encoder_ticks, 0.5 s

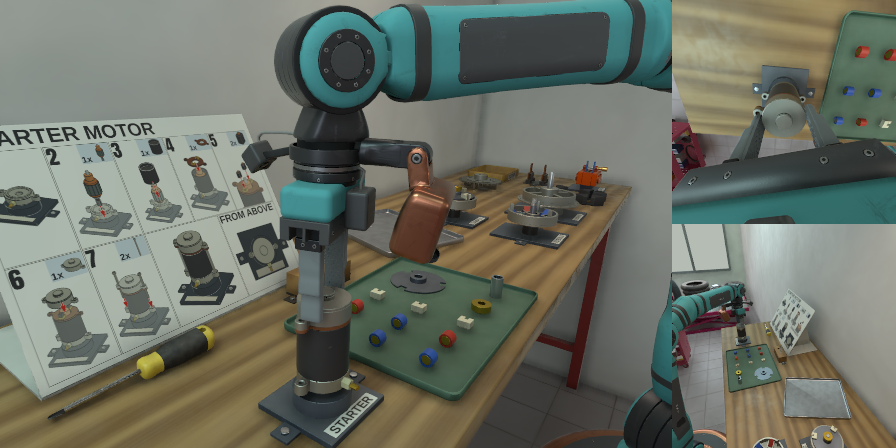R joints -41 5 91 0 84 -142, 550 423 132, 0 0 -100, 4 -100 0, 55. Camera 387 825 339, 34 -90 -29, -93 -36 3
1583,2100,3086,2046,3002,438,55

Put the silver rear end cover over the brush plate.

1582,2101,3086,2046,3003,439,70
